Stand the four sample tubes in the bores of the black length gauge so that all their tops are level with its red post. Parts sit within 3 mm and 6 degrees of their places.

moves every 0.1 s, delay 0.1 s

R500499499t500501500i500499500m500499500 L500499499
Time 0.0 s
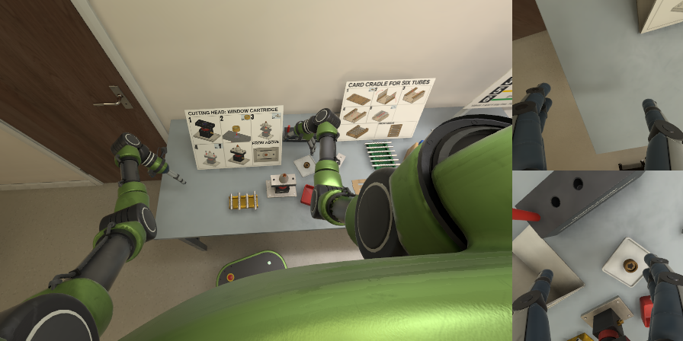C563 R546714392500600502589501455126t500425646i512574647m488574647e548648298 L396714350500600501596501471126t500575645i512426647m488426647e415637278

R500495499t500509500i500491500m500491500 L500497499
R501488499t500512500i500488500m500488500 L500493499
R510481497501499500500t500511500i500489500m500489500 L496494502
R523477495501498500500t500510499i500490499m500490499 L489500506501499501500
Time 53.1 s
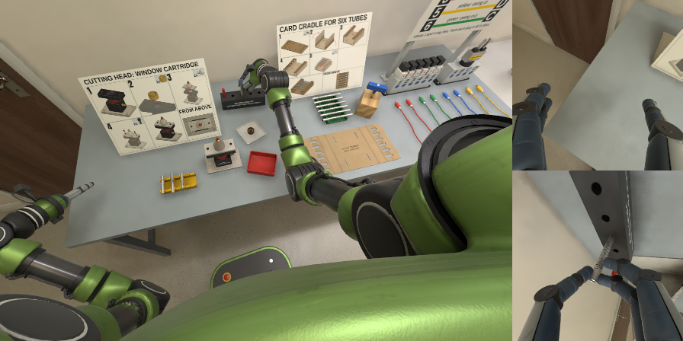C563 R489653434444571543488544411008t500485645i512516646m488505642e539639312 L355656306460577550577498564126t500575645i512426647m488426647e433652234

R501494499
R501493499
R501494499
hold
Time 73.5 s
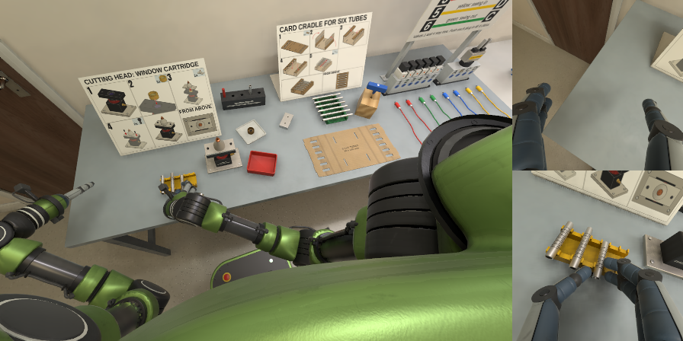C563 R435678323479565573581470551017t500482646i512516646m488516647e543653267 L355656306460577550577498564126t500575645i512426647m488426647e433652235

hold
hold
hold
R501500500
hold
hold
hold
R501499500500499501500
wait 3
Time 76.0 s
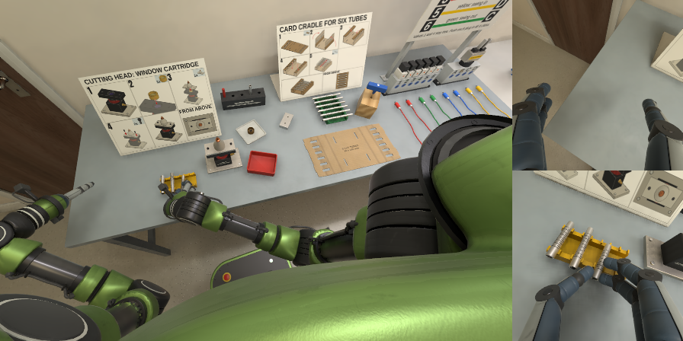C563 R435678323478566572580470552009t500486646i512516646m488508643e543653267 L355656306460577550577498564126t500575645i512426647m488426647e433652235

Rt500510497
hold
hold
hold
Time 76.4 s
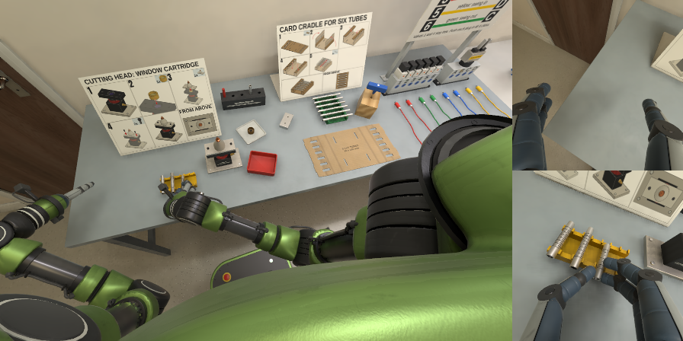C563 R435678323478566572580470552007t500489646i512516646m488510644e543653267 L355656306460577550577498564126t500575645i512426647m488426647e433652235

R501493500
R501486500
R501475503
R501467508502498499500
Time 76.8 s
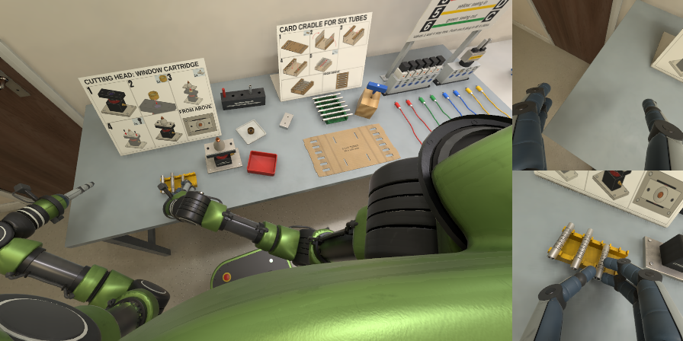C563 R435675323478566572580470552007t500489646i512516646m488510644e542653267 L355656306460577550577498564126t500575645i512426647m488426647e433652235

R500460521506491495500
R500457535510484489500
R500460543514476484500
R501465545517472480500
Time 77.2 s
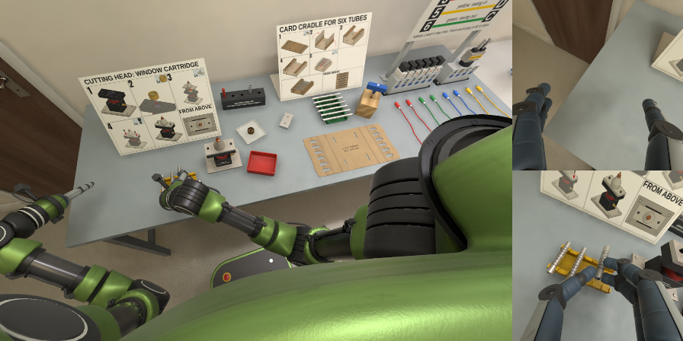C563 R435663331474562574571460558007t500490646i512516646m488510644e536652271 L355656306460577550577498564126t500575645i512426647m488426647e433652235

R501470543520470478500
R502473542521470477500
R502474542521470476500
R503475543522470476500
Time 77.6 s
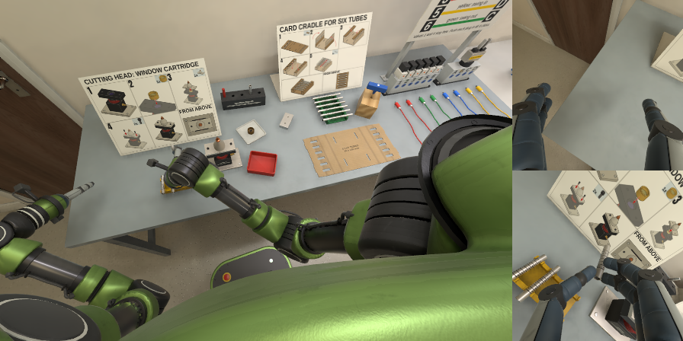C563 R435654344464554576541436565007t500490646i512516646m488510644e531650276 L355656306460577550577498564126t500575645i512426647m488426647e433652235

R504475544522471475500
R505476545523472475500
R507475546523473474500
R510476546523474473500
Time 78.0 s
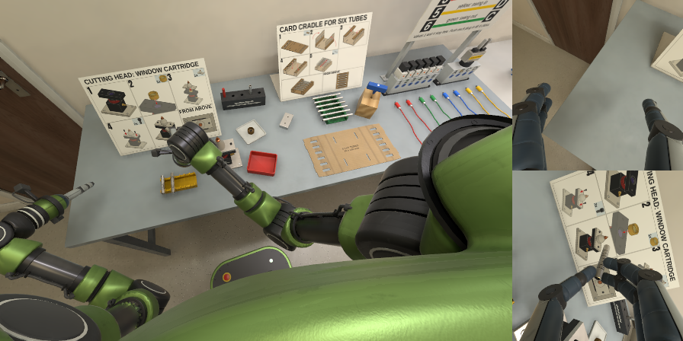C563 R435646359452547574499415553007t500490646i512516646m488510644e524647284 L355656306460577550577498564126t500575645i512426647m488426647e434652235

R513476546523474473500
R517478546523475473500
R522480546523475473500
R528483545524475472500
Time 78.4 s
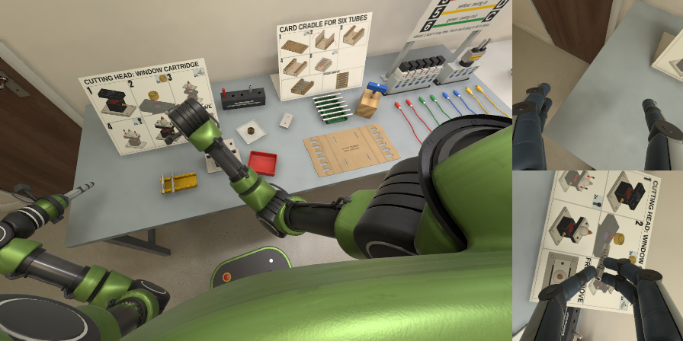C563 R439638374444544570460411523007t500490646i512516646m488510644e519643291 L355656306460577550577498564126t500575645i512426647m488426647e434652235

R535487541524475472500
R541491536524476472500
R547496531523476471500
R550500526522476471500
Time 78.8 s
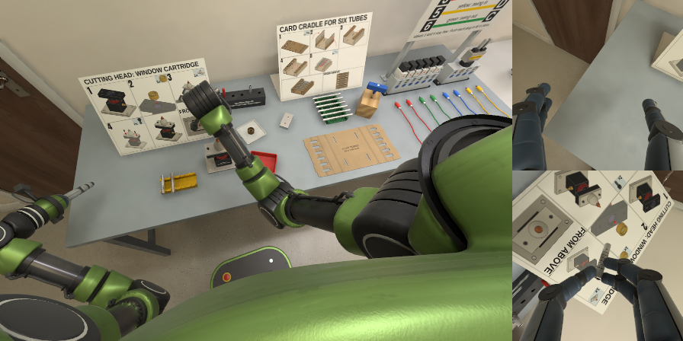C563 R449633389438544565432428484007t500490646i512516646m488510644e522642296 L355656306460577550577498564126t500575645i512426647m488426647e434652234

R552505523522476470500
R553508521522476471500
R553512521521475470500
R551513523520475470500
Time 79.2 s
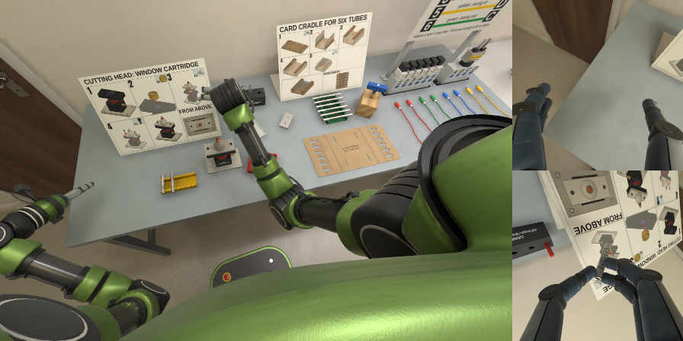C563 R465635397436550558423462449007t500490646i512516646m488511644e530645295 L355656306461577550577498564126t500575645i512426647m488426647e433652234

R547515528519475470500
R542516534518474470500
R535517540516474470500
R527517546515473469500
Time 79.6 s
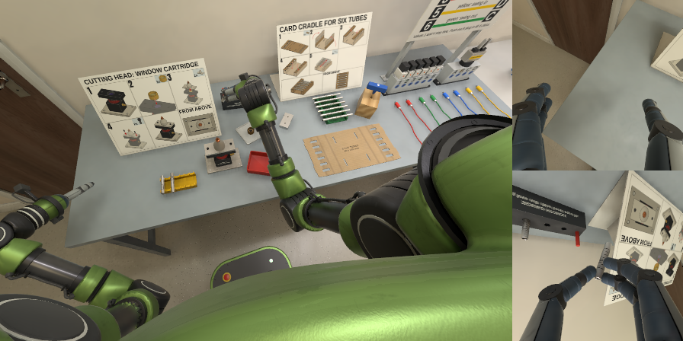C563 R481640406439560551436501423007t500490645i512516646m488511644e537647295 L355656306460577550577498564126t500575645i512426647m488426647e433652235

R519519553513473470500
R513520558512474472500
R509523553508480479500
R505525543505488487500
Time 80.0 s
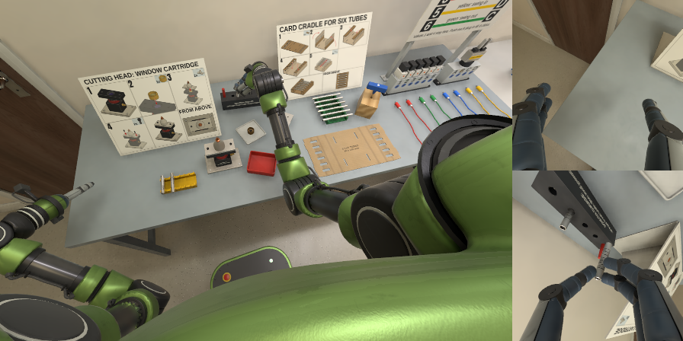C563 R488647423447573543469531410007t500490645i512516646m488511644e538642306 L355656306460577550577498564126t500575645i512426647m488426647e433652235

R503524526502494494500
R501520512
R500513503
R500506500
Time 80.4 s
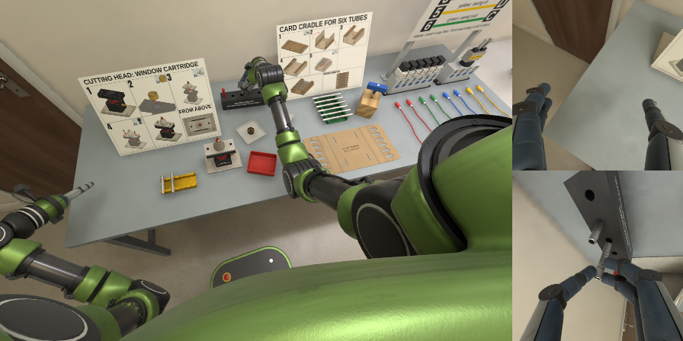C563 R486658431451577540484537409007t500490645i512516646m488511644e534640311 L352659302460577550577499564126t500575645i512426647m488426647e431655231

hold
hold
hold
hold
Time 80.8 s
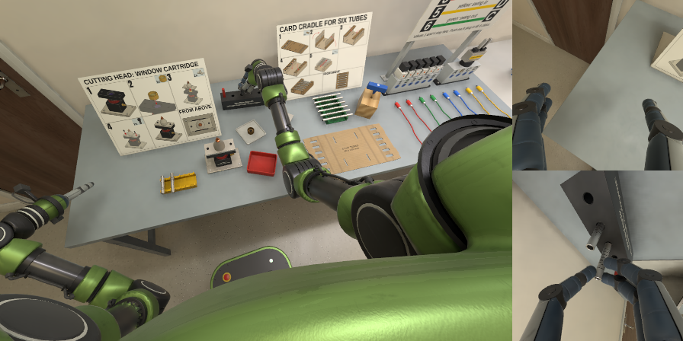C563 R489657435451577540483537409007t500490645i512516646m488511644e537637315 L355656306460577550577498564126t500575645i512426647m488426647e433652234

hold
hold
R500499498
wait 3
R501499500501501501500
R501499500501502502500
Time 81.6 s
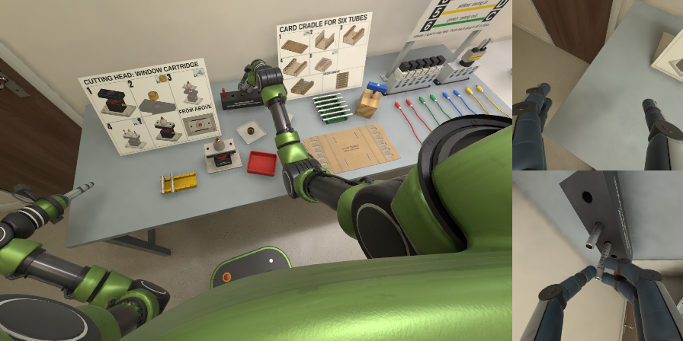C562 R488660440451577541483537409007t500490645i512516646m488511644e536640319 L353659312461577550578498563126t500575645i512426647m488426647e431655240

R500500500500503503500
R500500500500503503500
R500500500
R501500500500501502500
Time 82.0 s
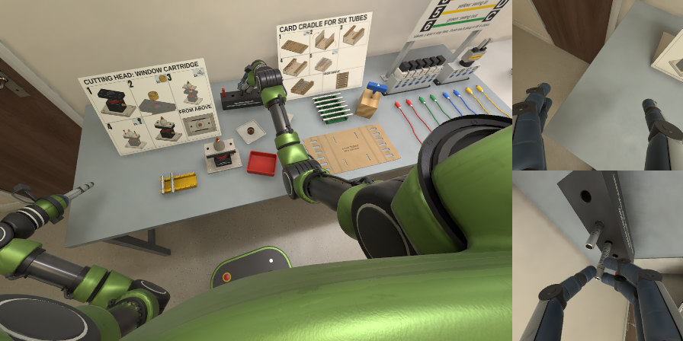C562 R488660440450575543479537410007t500490645i512516646m488511644e535641319 L353659312461577550578498563126t500575645i512426647m488426647e431655240

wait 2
R501499499500500500500
hold
R500499499
R500500499
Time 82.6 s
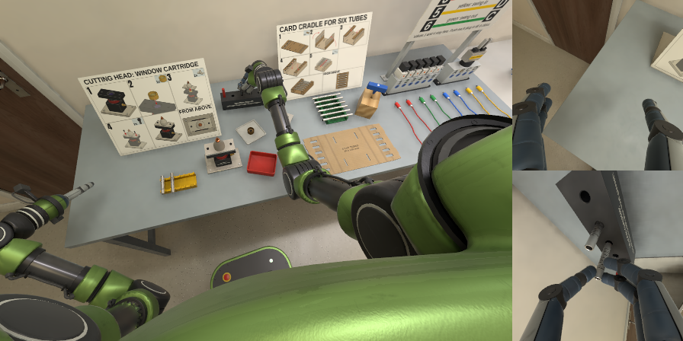C562 R488660440450575543478537410007t500490645i512516646m488511644e536641319 L353659312461577550578498563126t500575645i512426647m488426647e431655240

R500501499
hold
R501502499
R501504499
R501505499
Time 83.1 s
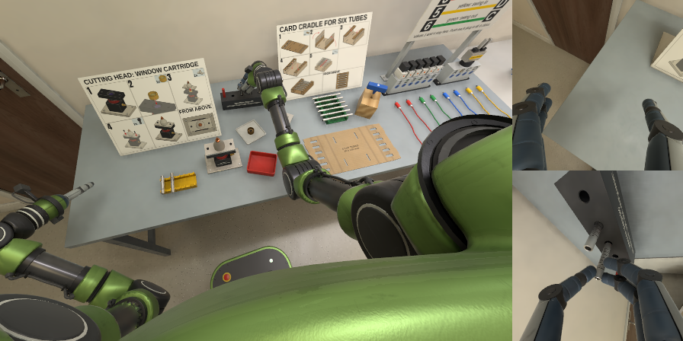C562 R488661440450575543478537410007t500490645i512516646m488511644e536641318 L353659312461577550578498563126t500575645i512426647m488426647e431655240

R501506499
R501506499
R501507499
R501507499
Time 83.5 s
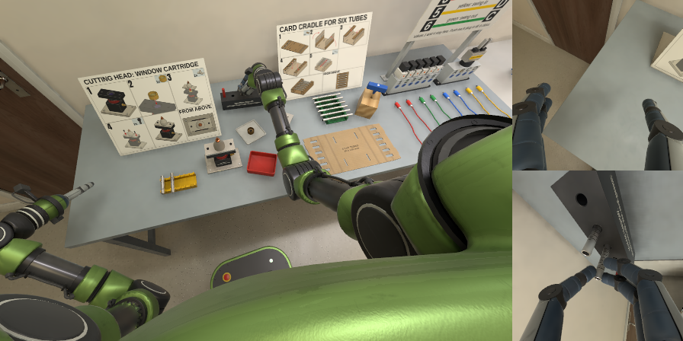C562 R488663440450575543478537410007t500490645i512516646m488511644e536641318 L353659312461577550578498563126t500575645i512426647m488426647e431655240

R501506499
R501506499
R501505499
R501505499
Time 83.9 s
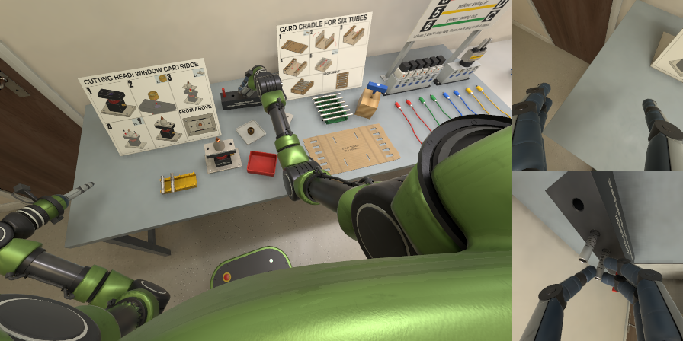C562 R488665440450575543478537410007t500490645i512516646m488511644e536641318 L353659312461577550578498563126t500575645i512426647m488426647e431655240

R501504499
hold
R501502499
hold
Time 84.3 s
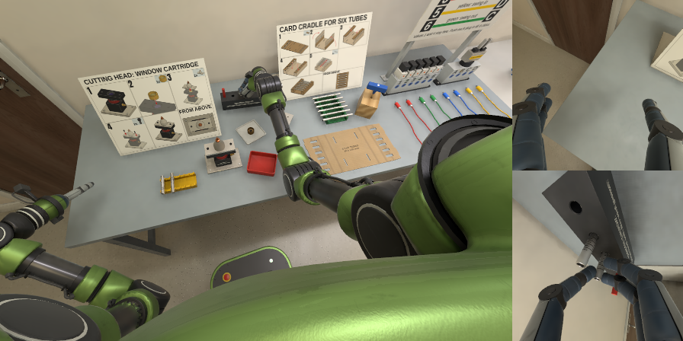C563 R489663435449575543478537410007t500490645i512516646m488510644e538638313 L355656306460577550577498564126t500575645i512426647m488426647e433652234

R501499500
hold
hold
R501500499
hold
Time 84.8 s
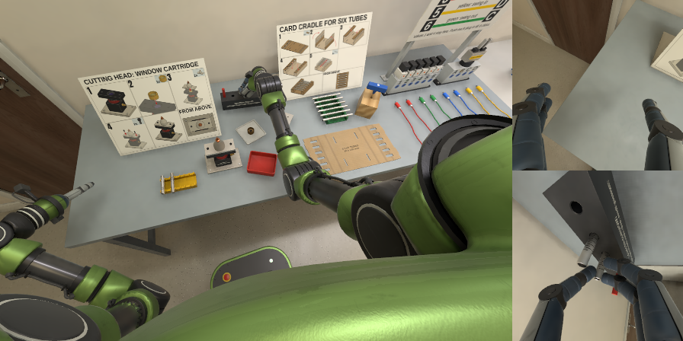C563 R489663435449575542479537409007t500490645i512516646m488510644e538638313 L355656306460577550577498564126t500575645i512426647m488426647e433652234

hold
R500499499t500498500m500493497
R500498499t500499500m500497499
R500494499m500501500
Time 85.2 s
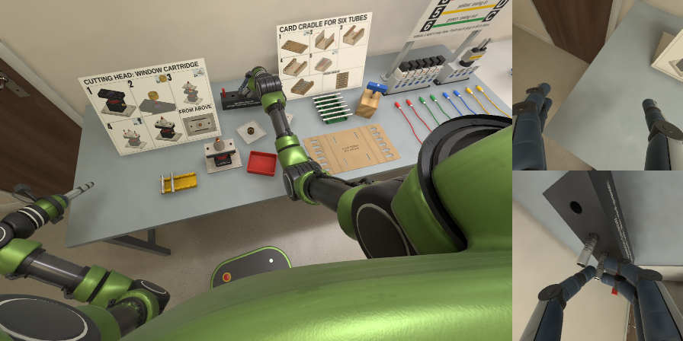C563 R489663435449575542479537409008t500488646i512516646m488510644e538638313 L355656306460577550577498564126t500575645i512426647m488426647e433652234

R501489499t500501500i500502500m500503501
R501483499t500499499i500504500m500504500
R501478498t500497499i500505500m500504500
R498470491500502502500i500501500
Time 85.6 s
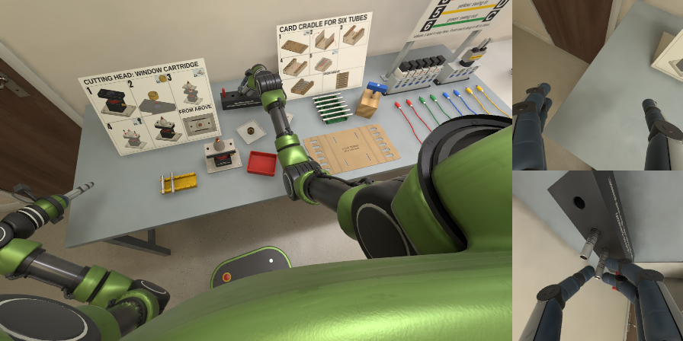C562 R488663440450575543478537410012t500487646i512519646m488513644e536641318 L353659312461577550578498563126t500575645i512426647m488426647e431655240

R495465482498505504500t500494500i500498500m500503501
R490464468494512510500m500502501
R486466457490520516500i500499500m500502502
R483472454487527522500
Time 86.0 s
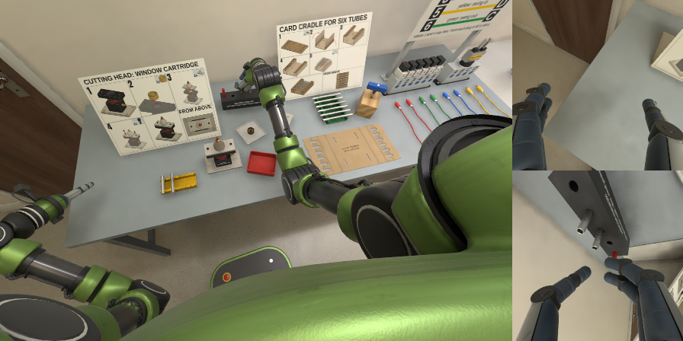C563 R483652425448573544469532410019t500481645i512518646m488516645e534642308 L352659302460577550577499564126t500575645i512426647m488426647e430655231

R480477455485530524500m500502501
R478483459484531526500
R474487461483531526500
R471492463482530526500
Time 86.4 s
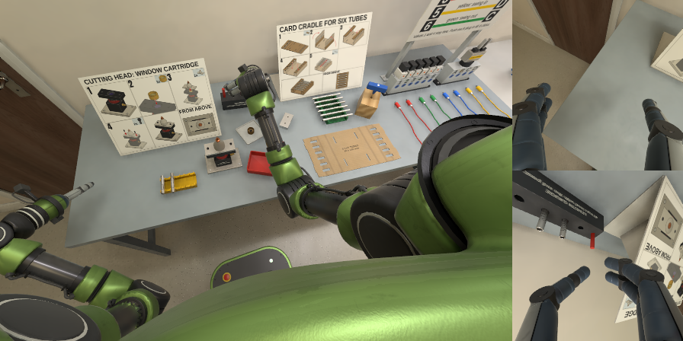C563 R479641413444565552432500427021t500480645i512518646m488518646e533643302 L355656306460577550577498564126t500575645i512426647m488426647e433652235

R467495464482530526500
R464498467481529526500
R462502469481529527500
R461504471480528527500
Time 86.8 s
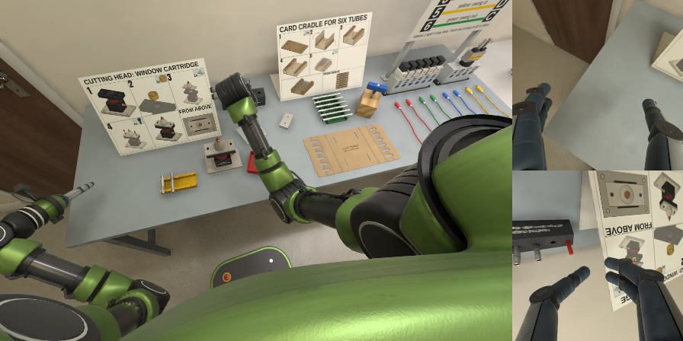C563 R469640403444560557418468453021t500480645i512518646m488518646e529643300 L355656306460577550577498564126t500575645i512426647m488426647e433652234

R461507472480527527500
R461509473480527526500
R461510474479527526500
R461511473479527526500
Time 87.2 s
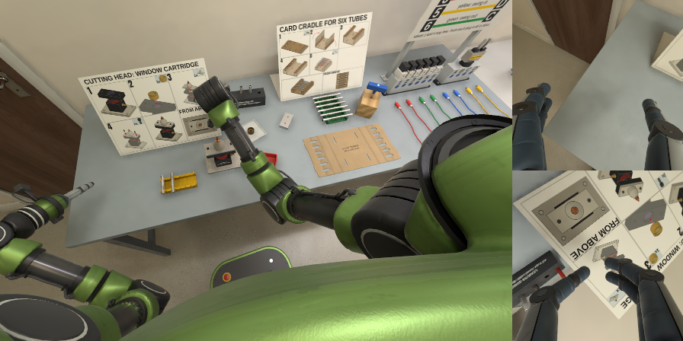C563 R454643393446556563426433495021t500480645i512518646m488518646e521641299 L355656306460577550577498564126t500575645i512426647m488426647e434652234

R461511472479527527500
R463513471479527527500
R465514470479527527500
R467514468479526527500
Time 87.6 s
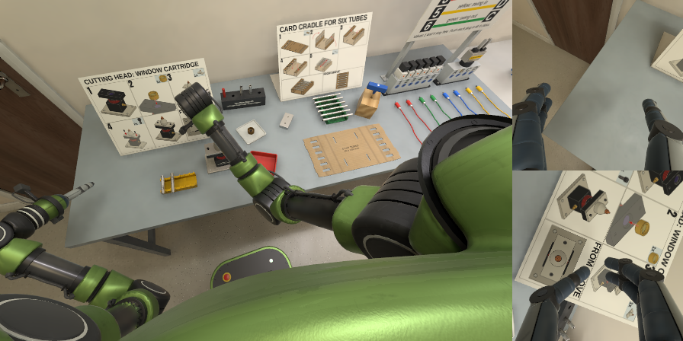C563 R442646385449555566449418528021t500480645i512518646m488518646e518640298 L355656306460577550577498564126t500575645i512426647m488426647e434652234

R469514466479526527500
R473515463479527526500
R477515460479527526500
R481514457479528526500
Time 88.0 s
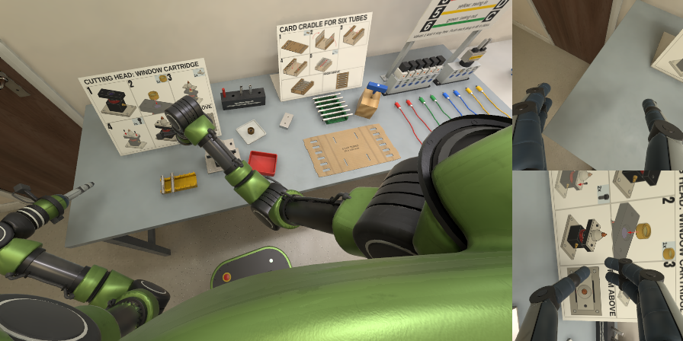C563 R431651374453556569488419557021t500480645i512518646m488518646e516640295 L355656306460577550577498564126t500575645i512426647m488426647e434652235

R484513456479528526500
R488513455479528526500
R491513454479528526500
R494513454479529525500
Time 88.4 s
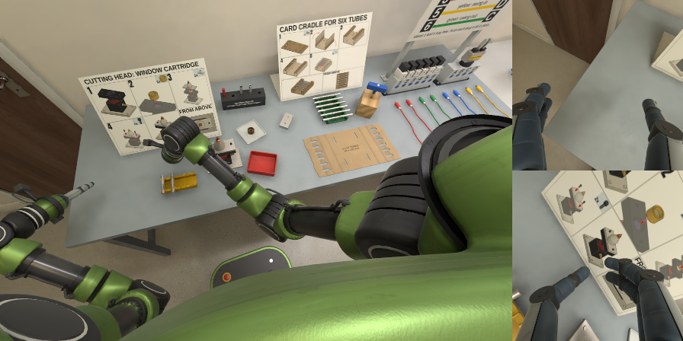C563 R426656359459559569532438572021t500480645i512518646m488518646e519644288 L355656306460577550577498564126t500575645i512426647m488426647e434652235

R496514453480529524500
R499515450480529524500
R501518448482528522500
R502522452486523517500
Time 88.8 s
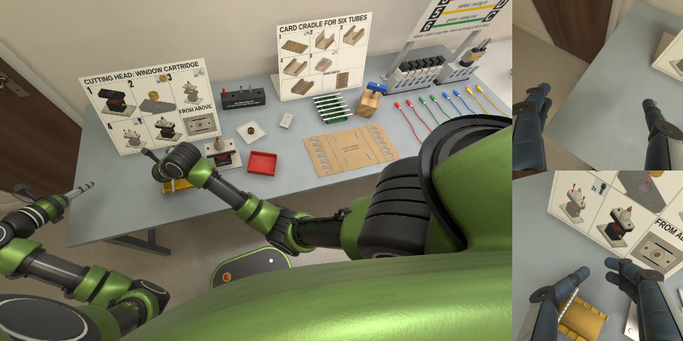C563 R424661343465565568569468565021t500480645i512518646m488518646e526648279 L355656306460577550577498564126t500575645i512426647m488426647e434652235

R502525460490515512500
R501525474495508507500
R501521486
R501513495
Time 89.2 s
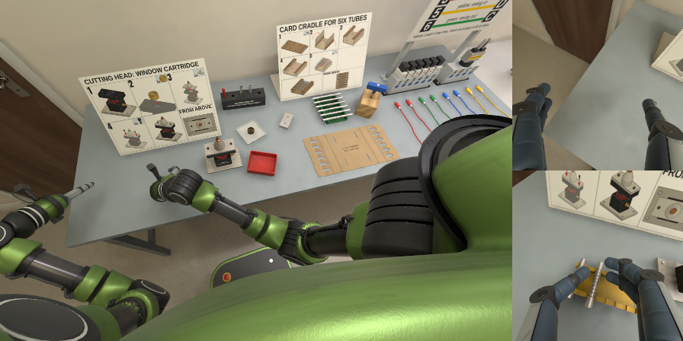C563 R424669331469568566583485554021t500480645i512518646m488518646e533651272 L355656306460577550577498564126t500575645i512426647m488426647e433652235

R501506498500500500500
hold
hold
hold
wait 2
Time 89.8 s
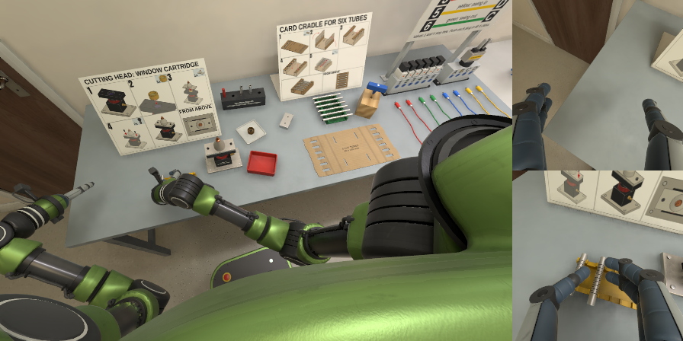C563 R425672331469568566583485554021t500480645i512518646m488518646e535651271 L355656306460577550577498564126t500575645i512426647m488426647e433652235

R502500500
hold
R502500500
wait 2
R502502500t500502499i500499500m500499500
R502505500t500509497i500494498m500494498
R502510500t500503499i500498500m500499500
R502513500t500509497i500493498m500493498
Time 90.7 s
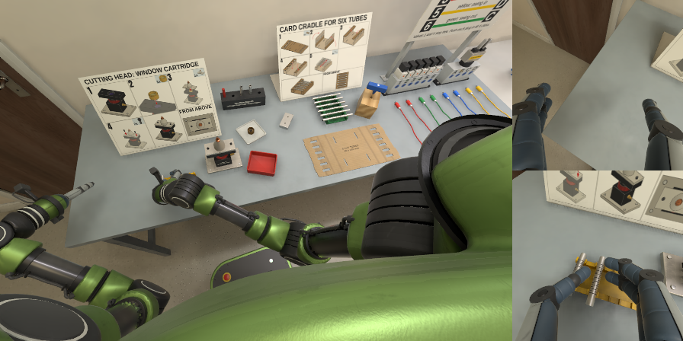C563 R425673331469568566583485554017t500483644i512517646m488517646e535651271 L355656306460577550577498564126t500575645i512426647m488426647e433652235

R502513500t500499501i500500501m500500501
R502510500t500506498i500495498m500494498
Rt500494503i500503502m500503502
Rt500495502
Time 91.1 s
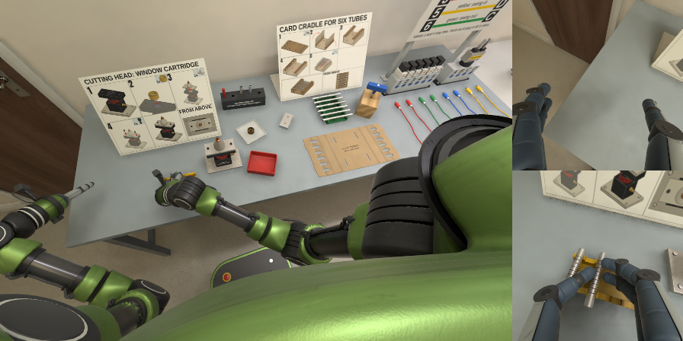C563 R425677331469568567583485554009t500488643i512513645m488513645e536652271 L355656306460577550577498564126t500575645i512426647m488426647e433652235

Rt500493503
Rt500497501
Rt500499500i500501500m500501500
hold
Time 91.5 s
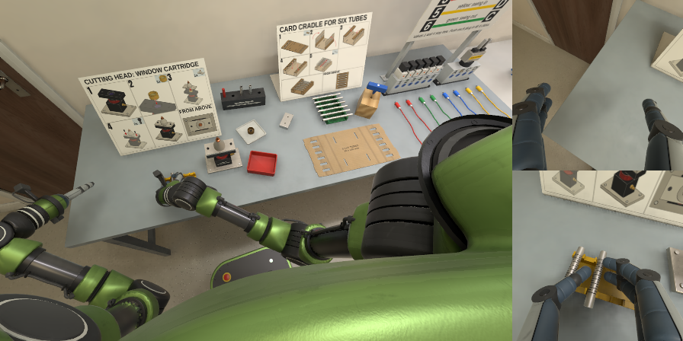C563 R425678331469568566583485554017t500482645i512516647m488516647e536652271 L355656306460577550577498564126t500575645i512426647m488426647e433652235

Rt500502499i500499499m500499499
Rt500505499i500496499m500496499
Rt500503500i500497500m500497500
Rt500504500i500496500m500496500
Rt500501500i500499500m500499500
Rt500505498i500496499m500496499
Rt500508497i500494498m500494498
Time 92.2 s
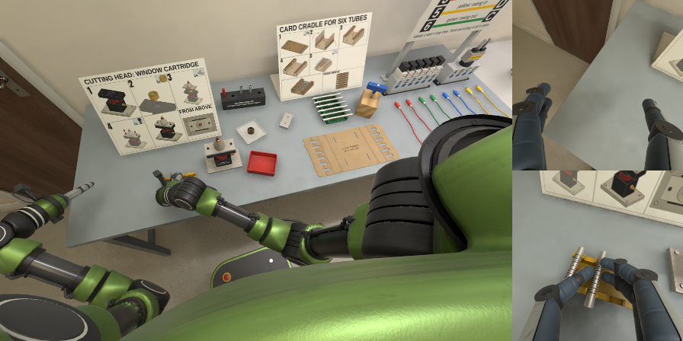C563 R425678331469568566583485554009t500486645i512512646m488512646e536652271 L355656306460577550577498564126t500575645i512426647m488426647e433652235

Rt500506498i500496499m500496499
Rt500502499i500499499m500498499
R502497498t500503499i500499499m500497499
R502497497i500498499
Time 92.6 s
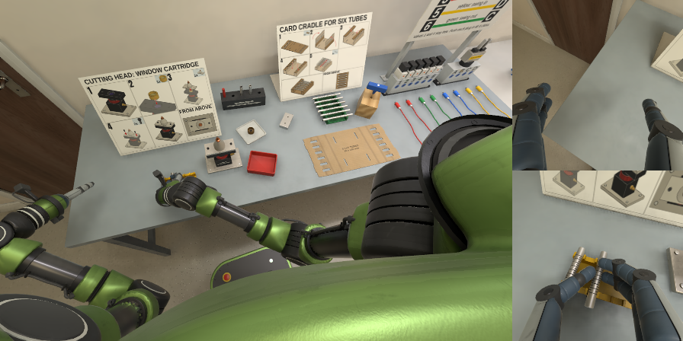C563 R425678331469568566583485554005t500489644i512510646m488511646e536652271 L355656306460577550577498564126t500575645i512426647m488426647e433652235

R502497496
R502499496
R502501497m500496498
Rt500501500i500501501m500498499
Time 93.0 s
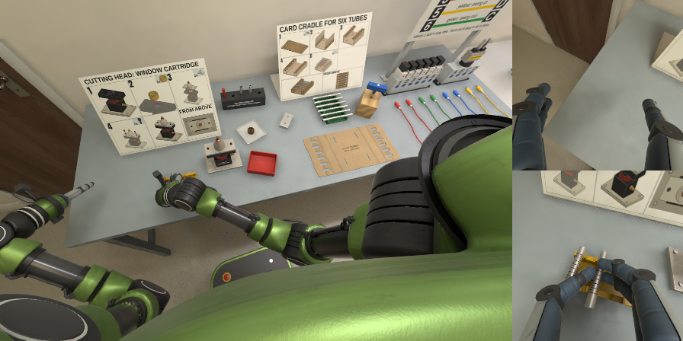C563 R425677330469568566583485554004t500489644i512508645m488511646e536652270 L355656306460577550577498564126t500575645i512426647m488426647e434652235

hold
hold
hold
R501499499t500501500m500499500
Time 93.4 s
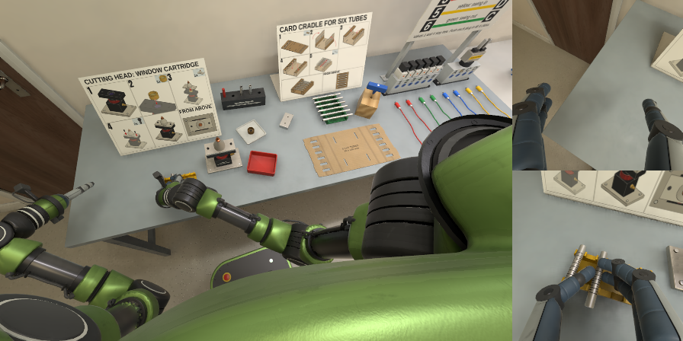C563 R425678330469568566583485554005t500488645i512509645m488511646e537652270 L355656306460577550577498564126t500575645i512426647m488426647e434652235

R501498499t500501500m500500501
R501495499t500499500i500502500m500502500
R502491498501500499500t500497500i500503500m500503500
R503490491503500496500i500503500m500503499
R504491482505501493500t500497500i500504500m500502500
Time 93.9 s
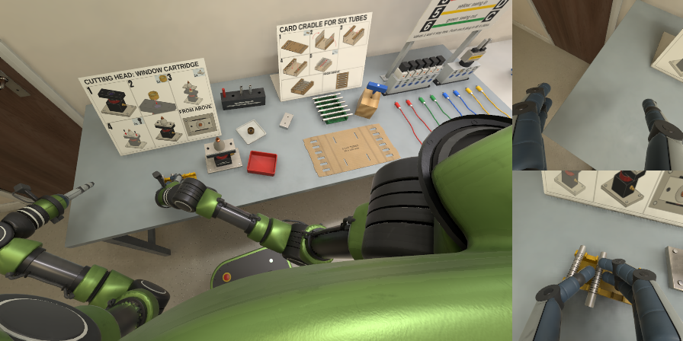C563 R425677330469568567583485554008t500487645i512510645m488513646e536652270 L355656306460577550577498564126t500575645i512426647m488426647e433652235

R504497476506501491500t500498500i500504501m500502500
R505503476507501490500t500498501
R504508483i500503501
R503509491t500499500
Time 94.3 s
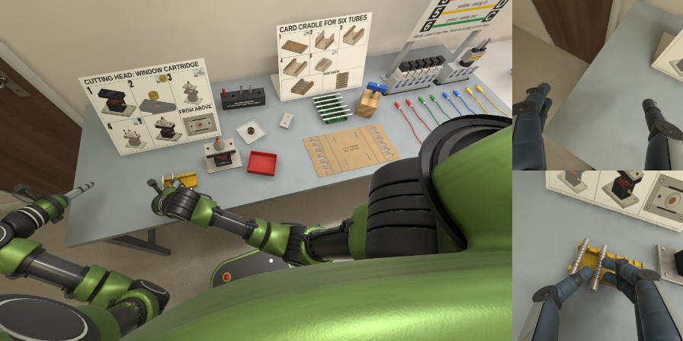C563 R427675323476566571581474552014t500484645i512514646m488515646e536652269 L355656306460577550577498564126t500575645i512426647m488426647e433652235

R502507497
R501504499500500499500
hold
hold
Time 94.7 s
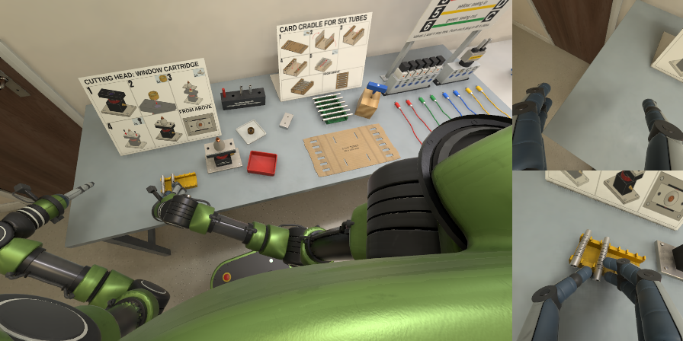C563 R427678321478565573581470551016t500483645i512516647m488516646e536652268 L355656306460577550577498564126t500575645i512426647m488426647e433652235

hold
Rt500504500m500490499
Rm500485494
Rm500484493
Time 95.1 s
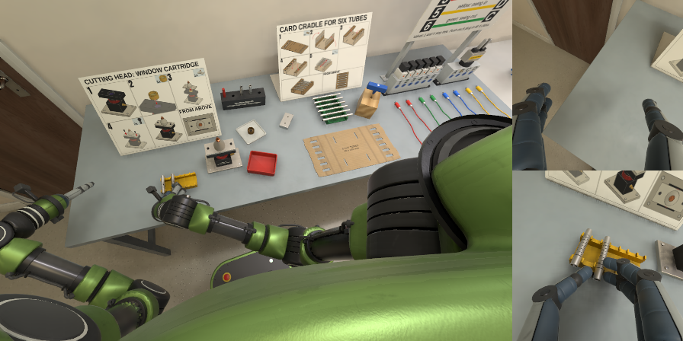C563 R427678321478565572580470551012t500485645i512516647m488512646e536652268 L355656306460577550577498564126t500575645i512426647m488426647e433652235

Rt500503500m500486493
Rt500505500m500485492
Rt500508499m500485492
Rt500511498
